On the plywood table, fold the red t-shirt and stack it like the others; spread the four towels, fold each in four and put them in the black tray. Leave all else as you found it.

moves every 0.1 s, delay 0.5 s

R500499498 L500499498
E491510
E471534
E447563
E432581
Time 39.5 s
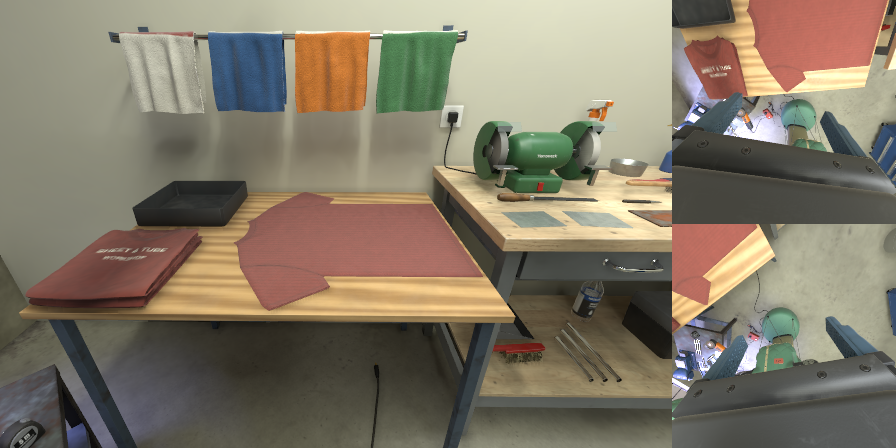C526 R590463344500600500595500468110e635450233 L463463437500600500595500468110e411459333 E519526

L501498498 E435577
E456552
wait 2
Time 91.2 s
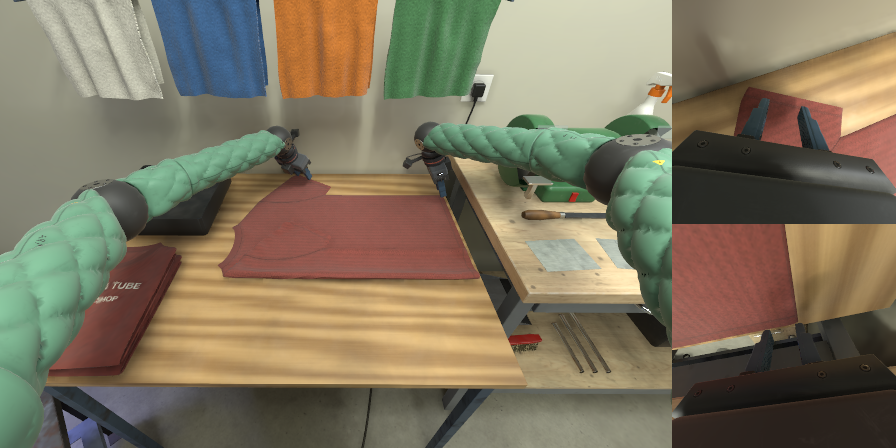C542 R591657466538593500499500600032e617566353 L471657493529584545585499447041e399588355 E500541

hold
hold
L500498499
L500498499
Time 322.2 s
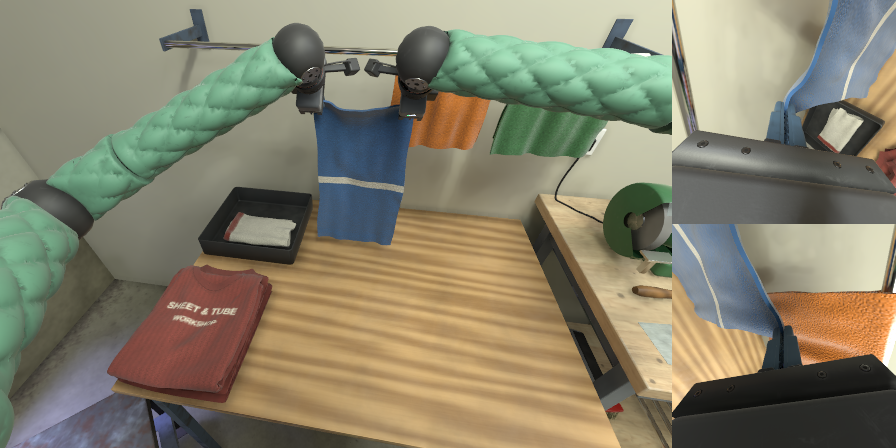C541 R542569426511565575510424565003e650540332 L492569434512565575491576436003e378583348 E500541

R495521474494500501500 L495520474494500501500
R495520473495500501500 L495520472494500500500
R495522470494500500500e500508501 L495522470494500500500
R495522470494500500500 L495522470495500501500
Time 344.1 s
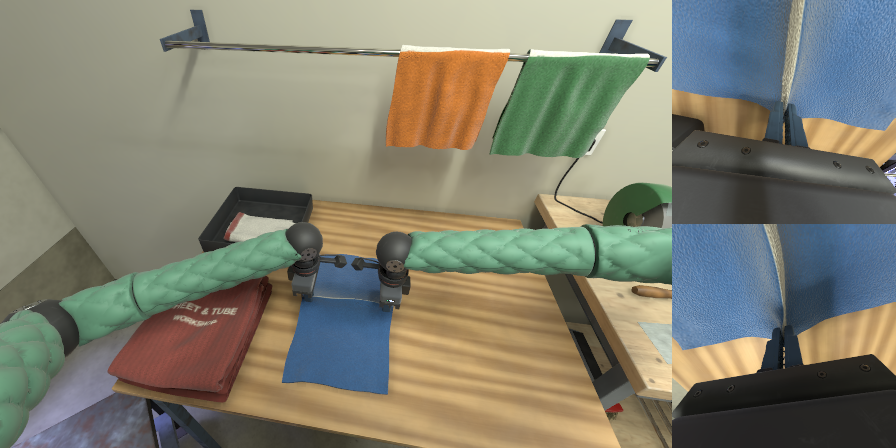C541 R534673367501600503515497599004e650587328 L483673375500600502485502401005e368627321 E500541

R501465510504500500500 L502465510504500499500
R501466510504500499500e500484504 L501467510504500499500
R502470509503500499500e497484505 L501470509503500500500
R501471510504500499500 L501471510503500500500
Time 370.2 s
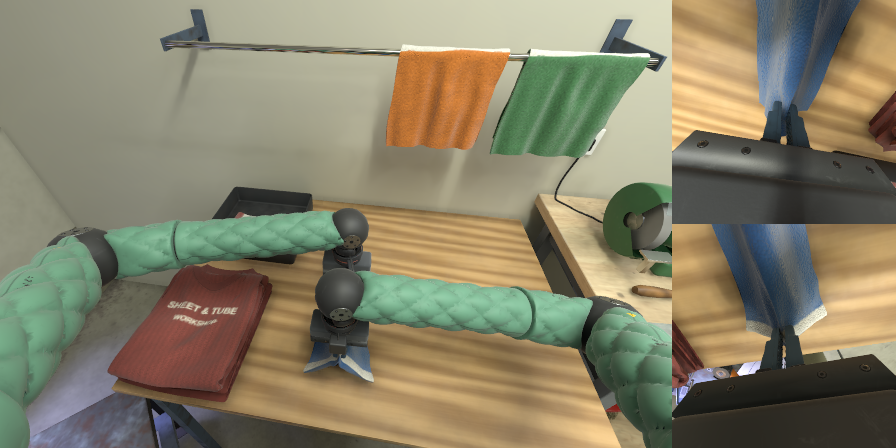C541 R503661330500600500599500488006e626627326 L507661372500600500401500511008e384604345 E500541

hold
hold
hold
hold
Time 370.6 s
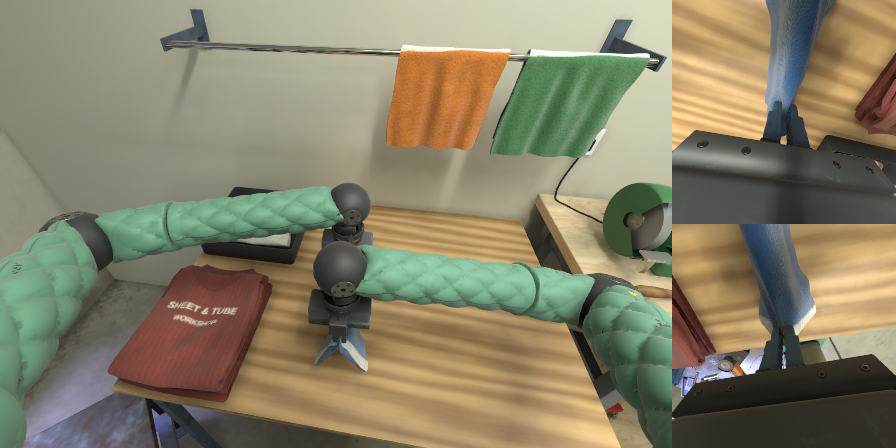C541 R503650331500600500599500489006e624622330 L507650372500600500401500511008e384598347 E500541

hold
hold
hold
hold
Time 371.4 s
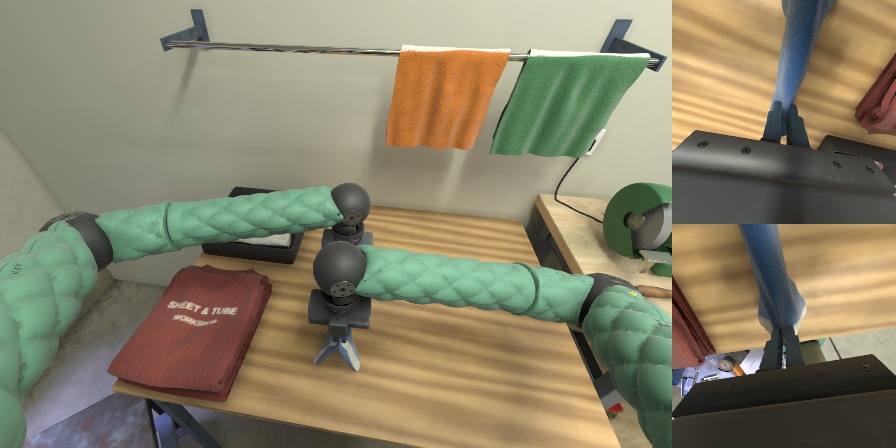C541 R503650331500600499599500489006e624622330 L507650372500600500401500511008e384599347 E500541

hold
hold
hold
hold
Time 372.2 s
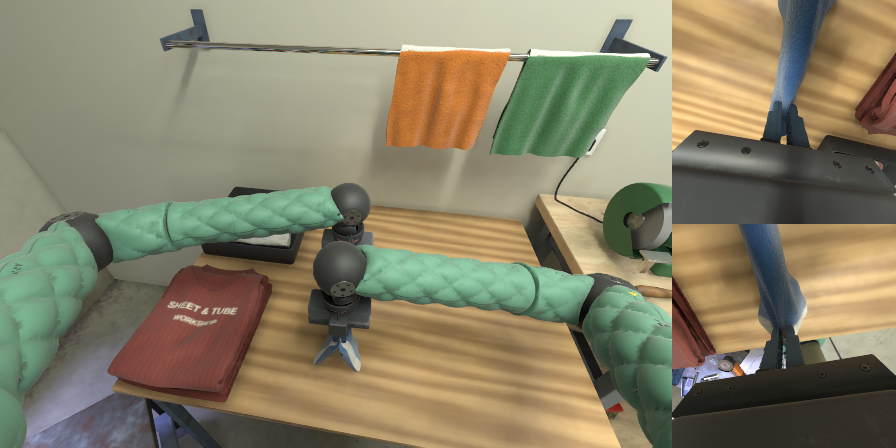C541 R503650331500600499599500489006e624622330 L507650372500600500401500511008e384599347 E500541

R495480518503489499500e500457522 L479480518504488499500
R495481520504488499500e498466517 L479481519504488499500
R495484520503488499500e497478511 L479484519504488499500
R495488521503489499500 L478487519504488499500
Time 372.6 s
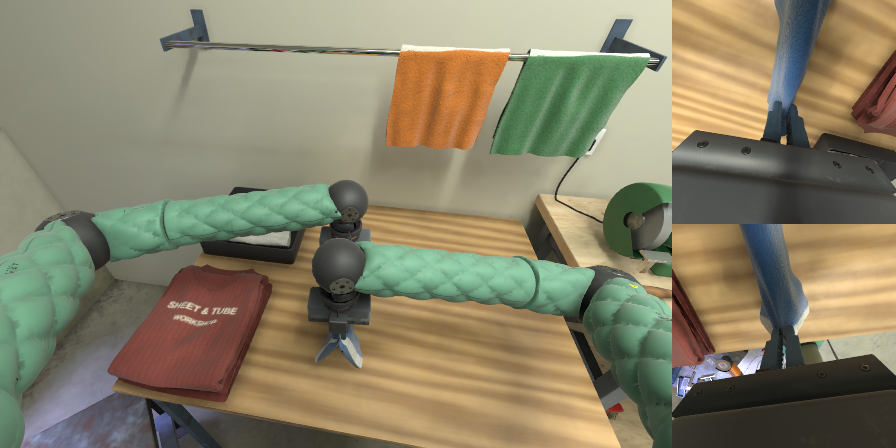C541 R502646335501600503600499498006e624614335 L503646376501600502400501502008e381597346 E500541

R494490523503489499500 L477490519504488499500
R493494523504488498500 L476494519504487498500
R492495524504486497500 L475495520504486497500
R491496526504486497500 L473496519504486497500
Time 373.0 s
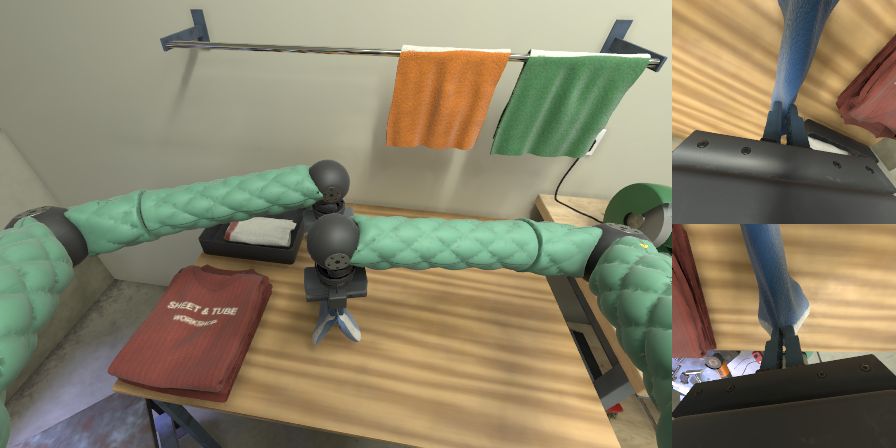C541 R501640342502600507599497513006e624599343 L495640384501600507401502487008e374593343 E500541

R491496527504487497500 L472496519504486497500
R490496529504486497500 L471496520504486497500
R488497529504486497500e488487510 L471497520504486497500
R488498530504487497500e487487510 L471498520504486497500
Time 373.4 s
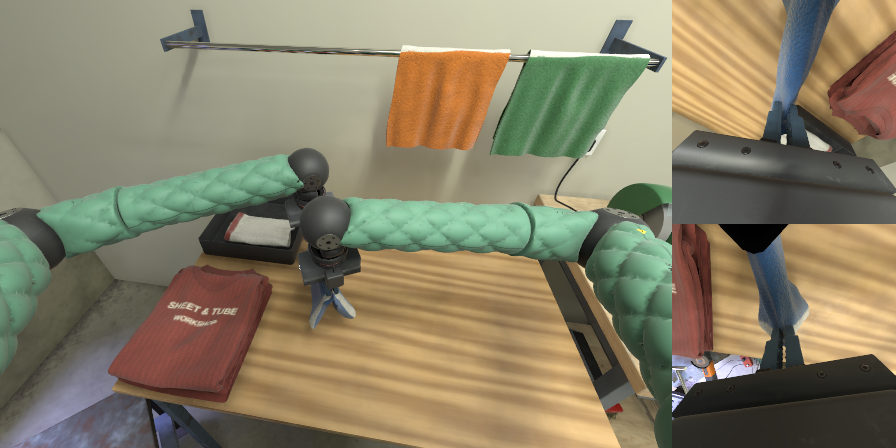C541 R497637353503599513595493531006e620594346 L484637393502599513405506468008e366591339 E500541

R487497532504487498500 L470497521504486497500
R487497533504486498500 L471497521504486497500
R487498534504486497500 L470498522504486497500
R485499534503487496500 L470498522504486496500
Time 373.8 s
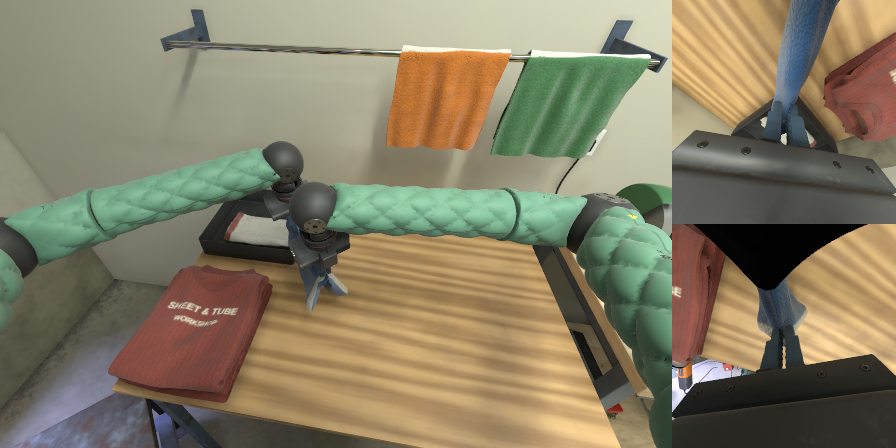C541 R492636368505598520584486552006e616588350 L470636403504598520416514448008e359591333 E500541

R483498536503488496500 L469498523504487496500e490499491
R480498539504488496500 L467499524504488496500
R478499541504487495500e469488512 L465499525504487495500
R477500542503487495500e466498510 L466500525503487495500
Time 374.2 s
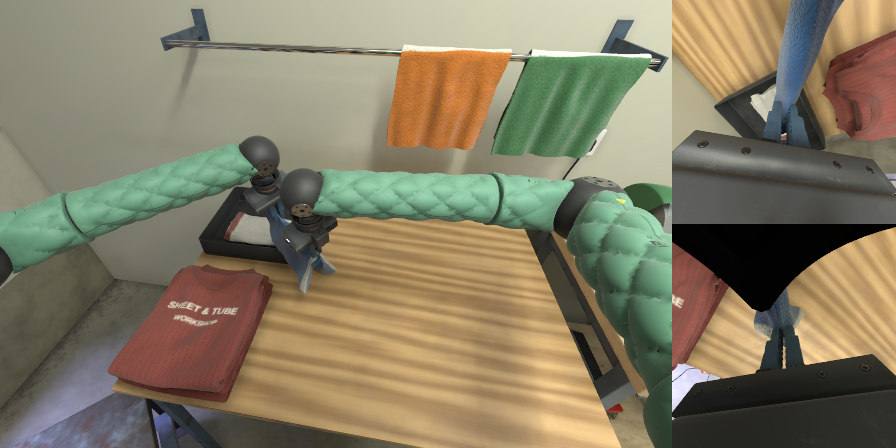C541 R486636383504597526571479567006e610583354 L457636413504597526429520433008e352591327 E500541

R478499542503488496500e467502508 L467500525503488496500
R479501542504488496500 L469500526504487496500
R480500541504488496500 L473499525504487495500
R483501540503488496500 L477499525504488495500
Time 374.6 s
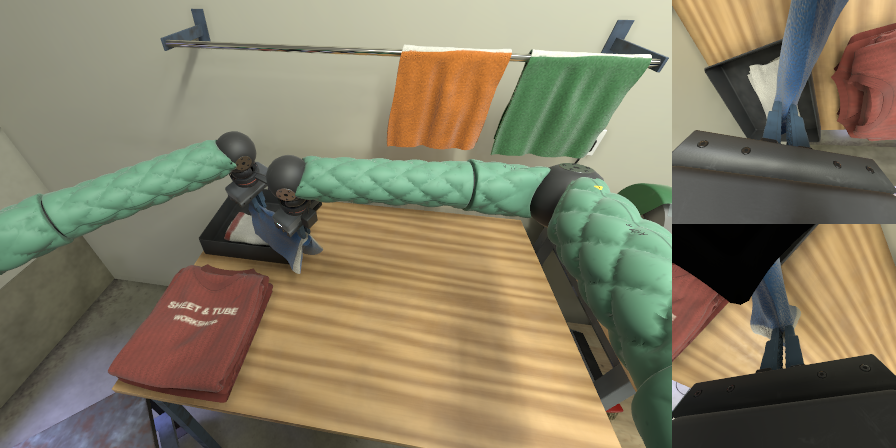C541 R477636400506595531556471578006e599578359 L443636424505595531444529422008e347590322 E500541

R487500540503488496500 L481500525503488496500
R490500540503491497500 L485501527503490497500
R492501539502494498500e469500504 L489501528502494498500
R493502541502496498500e468499503 L491502531501495498500
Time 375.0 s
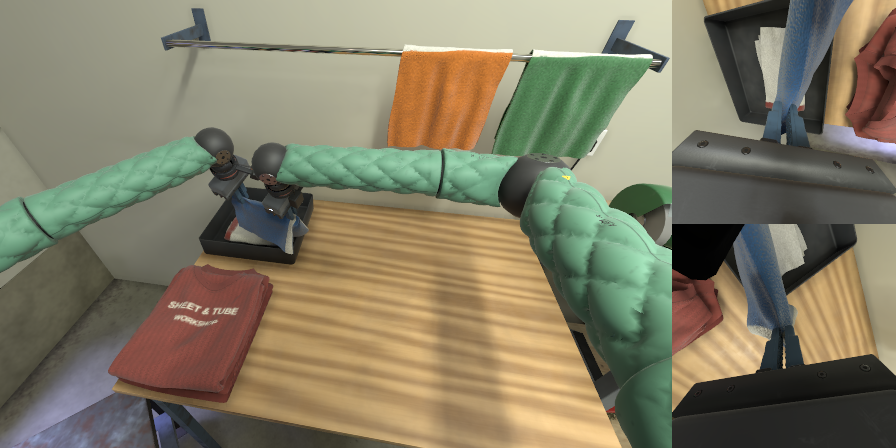C542 R468637419506593536539465585006e587577362 L430637435506593536461535415008e345591319 E500541

R493503541502496499500e465501503 L491502532501495498500
R495503539501496499500 L493503532502496498500
R497503538501496498500 L494503532502496498500
R497504536501496498500 L496503530501495498500
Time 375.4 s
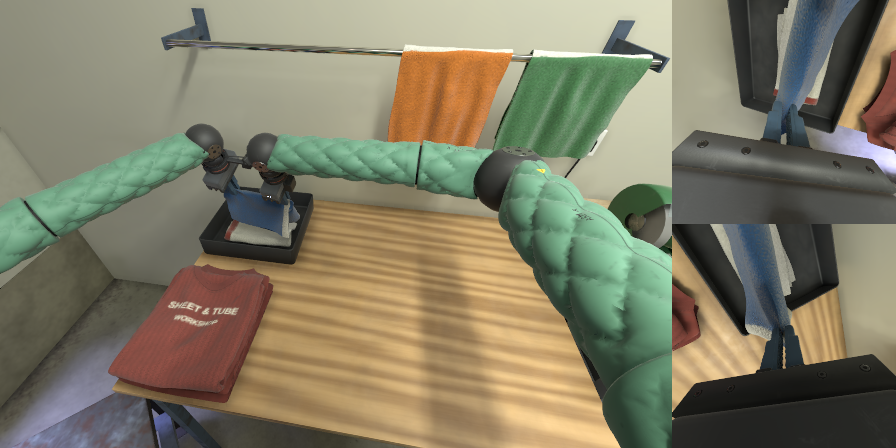C542 R463638437506592539526461588006e577575364 L423638448505592539473539412008e347592321 E500541

R498505533501496498500 L497503528501495498500
R500506528501496499500 L499504525502495498500
R500507523502496499500 L501505522502496499500
R502509518501498499500 L501507518501497500500
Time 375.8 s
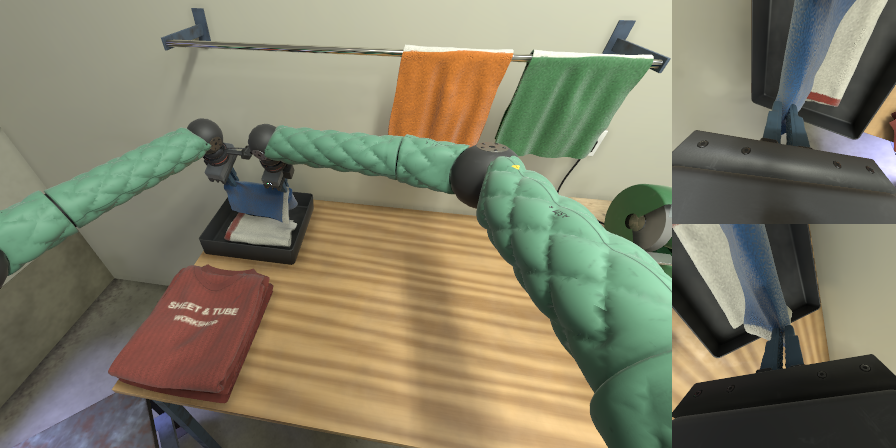C542 R461641455507591540520459589006e566574364 L420641462506591540480541411008e354593327 E500541

R502510515500499500500 L503509515500499500500
R503512512499500500500 L502512511499499500500e525503517
R502512509 L503512509
R502507504 L501506505
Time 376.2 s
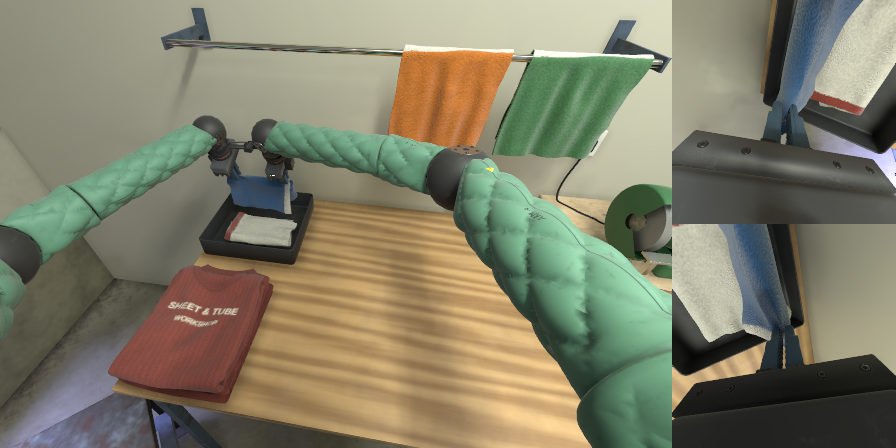C542 R460643466506591541514458590006e556576364 L419644472506591542486542410008e362595333 E500541

L501501501500500500500
hold
hold
L501498498
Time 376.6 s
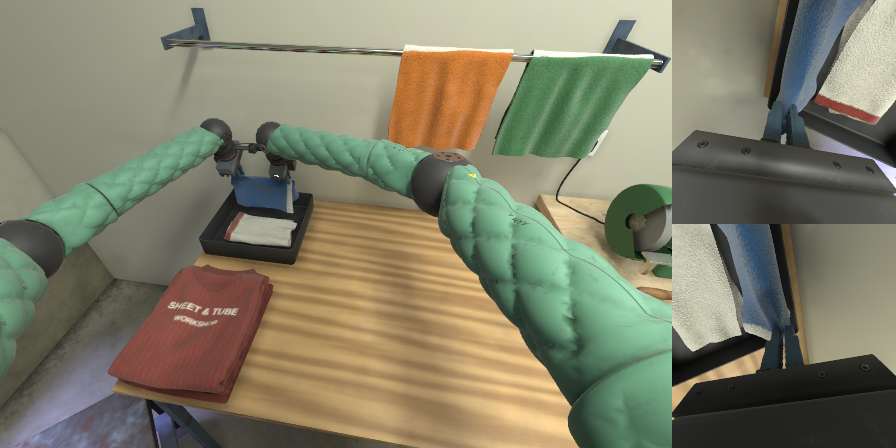C542 R461649472506591540513459590006e549579362 L419649478505591541487541410008e368595337 E500541

hold
hold
hold
hold
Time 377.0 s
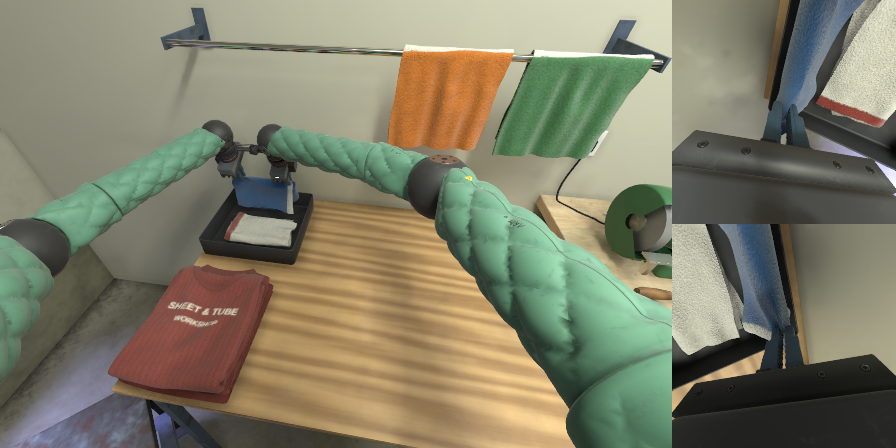C542 R461650472506591541513459590006e549579362 L419650478505591540487541410008e369595337 E500541

hold
hold
hold
hold
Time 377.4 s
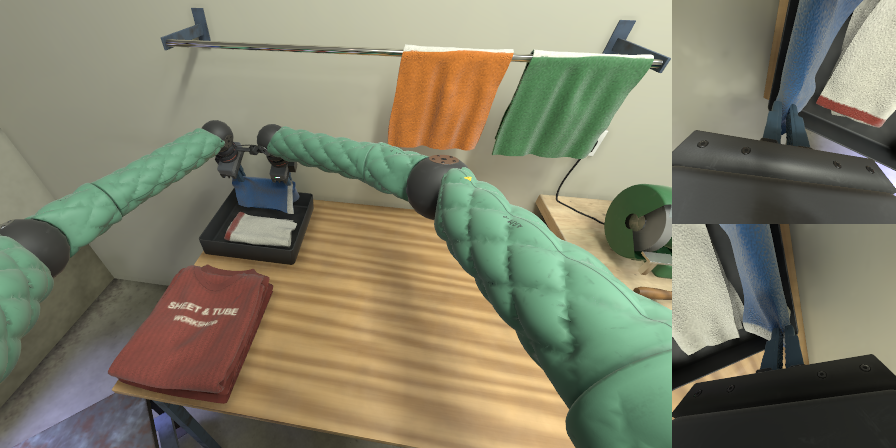C542 R461650472506591540513459590006e549579362 L419650478505591540487541410008e369596337 E500541

hold
hold
R502505503 L502505504
R503512507 L503512508
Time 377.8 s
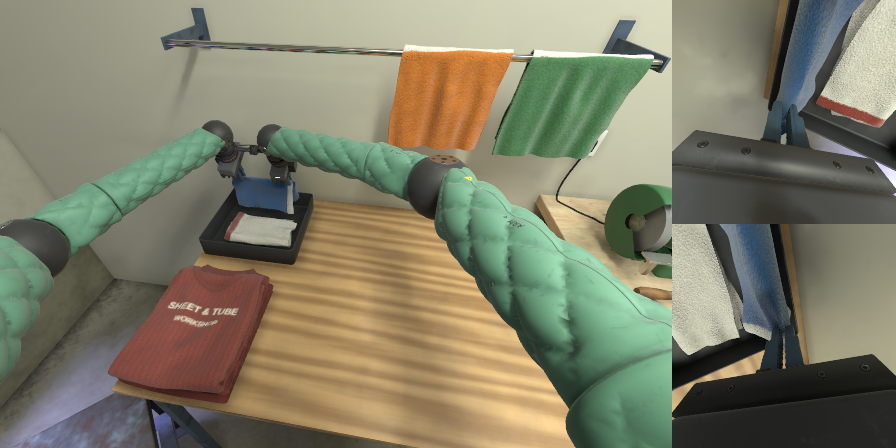C542 R461650472506591541513459590006e549579362 L419650478505591540487541410008e369596337 E500541

R503515507e470511493 L503515507501500500500
R503512504501500500500e474509494 L502513504
R502507501502499500500e479509494 L502509501501500499500
R502504498 L501503499
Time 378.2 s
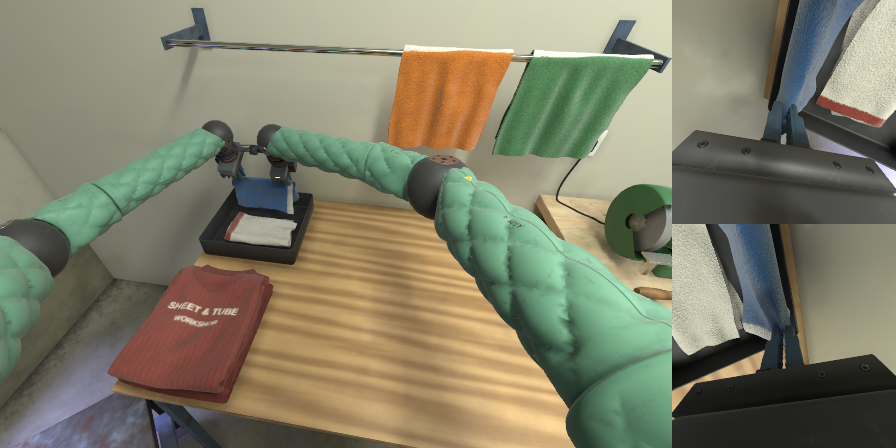C542 R461652474506591540513459590006e548580362 L420652480506591540487541410008e370596338 E500541

R501503493499500501500 L500502494499500500500
R499501488496500501500 L500501489497500501500
R499500482495500501500 L499500483496499501500
R498501478496500501500 L498500478495499500500
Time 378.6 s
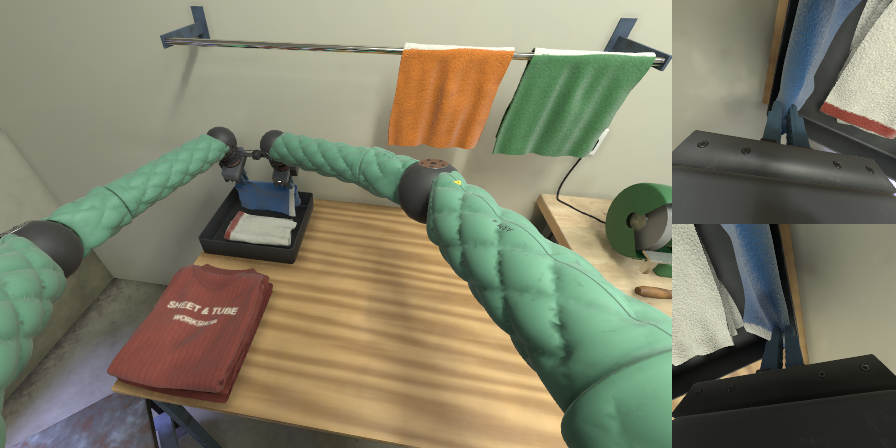C542 R461657475506591541513458590006e545582361 L420657481506591541487541410008e373598338 E500541

R498501477496500500500 L497500477496500500500
R498499476496500500500 L497499476496500500500
R497499474496500501500 L498499475496500500500
R498500474497500501500e498505499 L497500475496500501500e495501496
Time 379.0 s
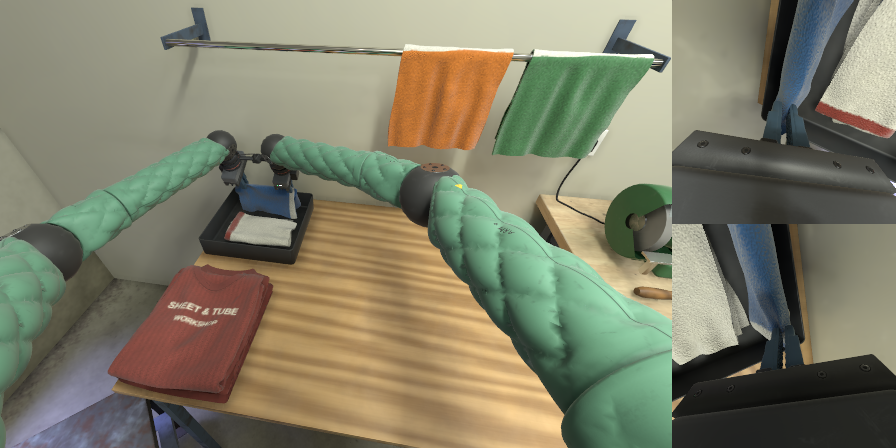C542 R461659470505593537514463592006e547583361 L420659476505593537486537408008e371599337 E500541

R497502474498500500500 L498502474e493502494
R498503475 L497503474e491504491
R498506475 L497505475
R497507476 L496507476
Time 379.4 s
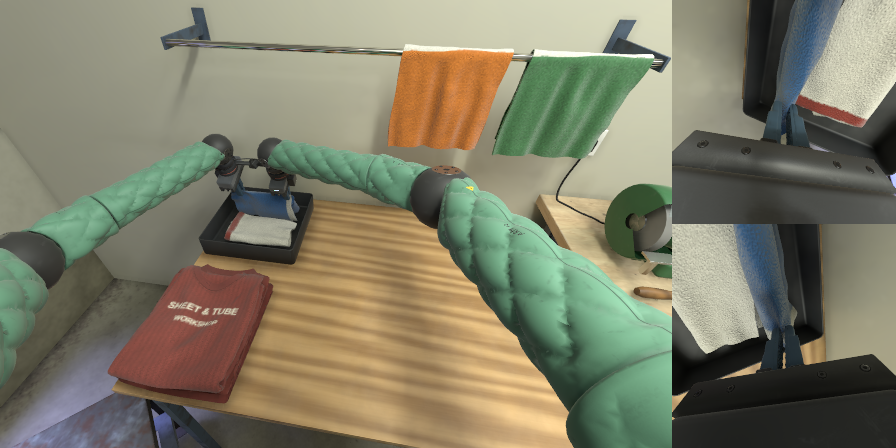C542 R459660460504595532514468594006e553585362 L418660466505595532486532406008e365600332 E500541

R497509477 L497509477500499499500
R499511479501500500500 L498510479501499499500
R499512481502500500500 L499513481502500500500
R499514482502500500500 L499513484503500500500
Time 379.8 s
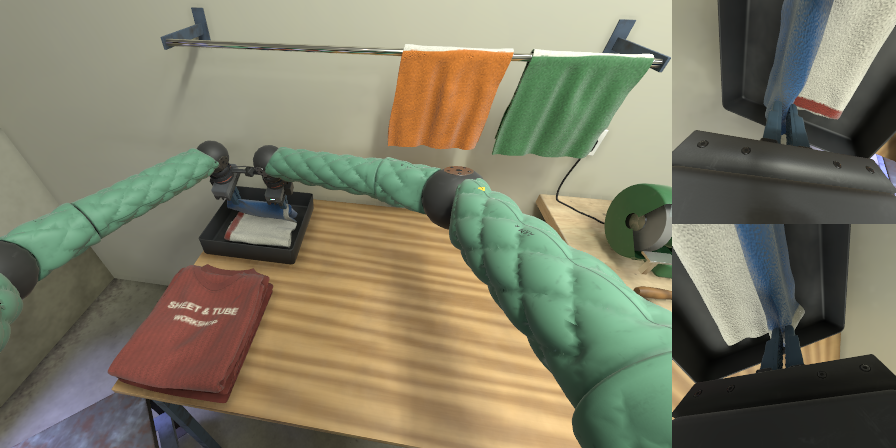C542 R458662451505595531514469594006e559585362 L417662457505595531486531406008e357600326 E500541

R499514485503500500500 L499514485502500500500
R499514487503500499500e492509497 L499513487503500499500
R499513489503500499500 L499513489503500499500
R499511491503500500500 L499511491503500500500
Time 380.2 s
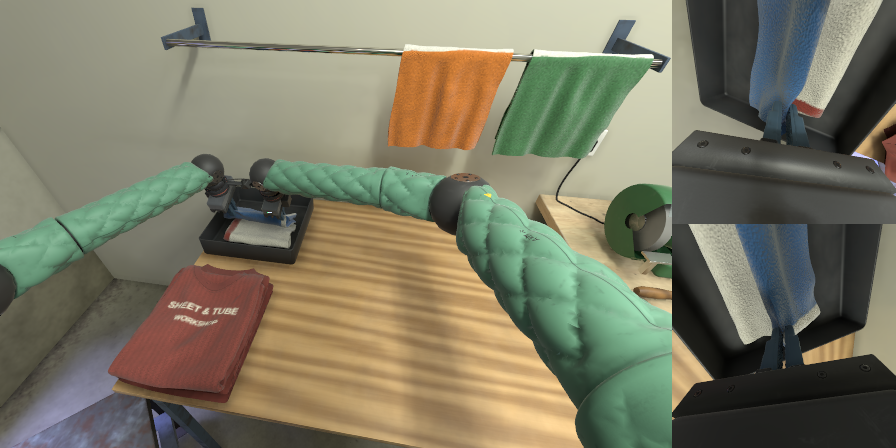C542 R456668442504594533514467593006e562589361 L415668448505594533486534407008e351603320 E500541

R500510493503500500500 L500509493503500500500
R501506495502500499500 L501506495503500500500
R501503497 L500502497
R501500498501500500500
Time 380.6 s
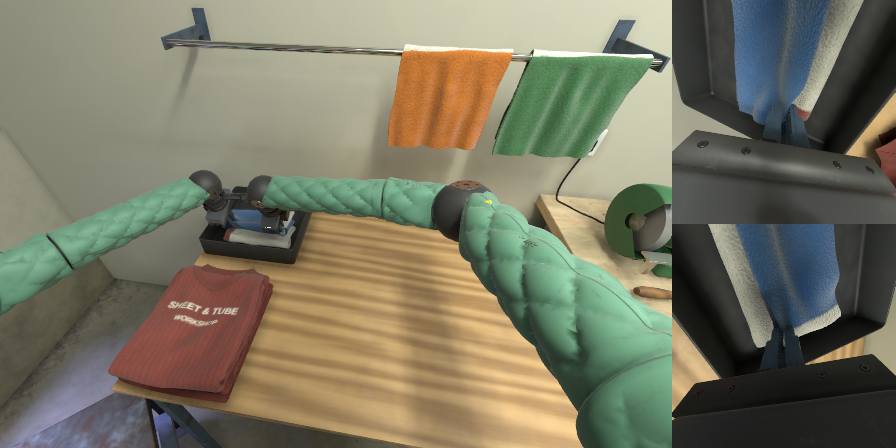C542 R456674437505593537514463592006e563592361 L415674443506593537487537408008e348606314 E500541

L501499499
hold
hold
R502490502498500500500 L501490502499500500500
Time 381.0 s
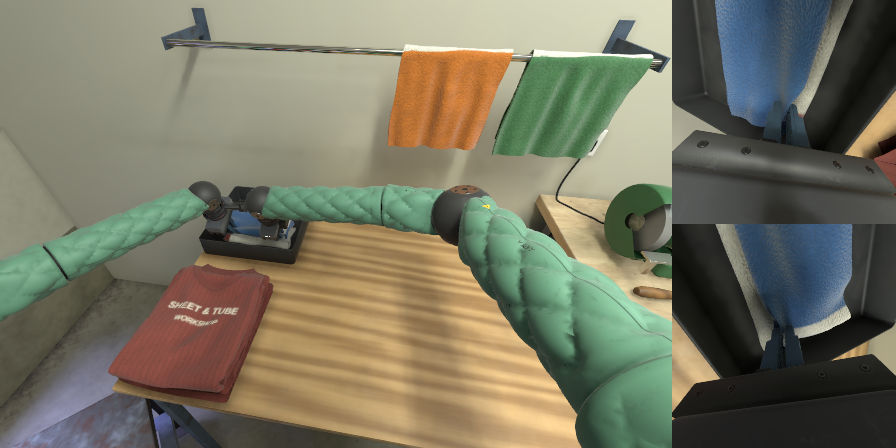C541 R455677436506592540513460591006e563594360 L414677442506591540487540410008e346607312 E500541

R503481506497500501500 L501481506498500500500
R503477507497500501500 L502476507497500501500
R503477506497500500500 L502476506497500501500
R502476505497500500500e488490503 L502476505497500501500
